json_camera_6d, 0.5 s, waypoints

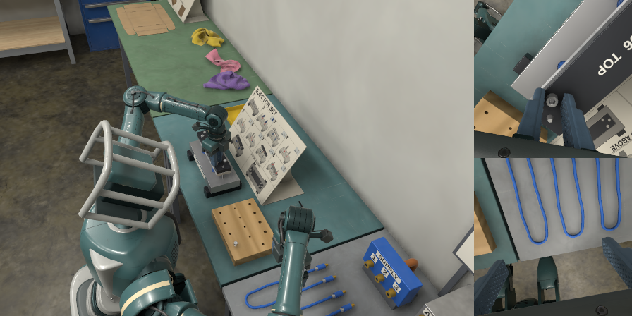R 131 294 1004, -5 73 69, 40 64 -66, 110. L -78 10 1438, -5 73 69, 62 -51 59, 20. Base. Camera 1140, 5 -73 -68
{"right": {"position": [0.131, 0.294, 1.004], "rotation": [0.917, -0.240, 0.317, 0.395, 0.644, -0.655], "gripper": 0.110}, "left": {"position": [-0.078, 0.010, 1.438], "rotation": [-0.780, -0.456, 0.428, 0.624, -0.515, 0.588], "gripper": 0.020}, "base": [0.000, 0.000, 0.000]}

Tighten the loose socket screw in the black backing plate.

{"right": {"position": [0.131, 0.294, 1.004], "rotation": [0.917, -0.241, 0.318, 0.396, 0.646, -0.653], "gripper": 0.110}, "left": {"position": [-0.078, 0.010, 1.438], "rotation": [-0.776, -0.459, 0.432, 0.628, -0.512, 0.585], "gripper": 0.000}, "base": [0.000, 0.000, 0.000]}
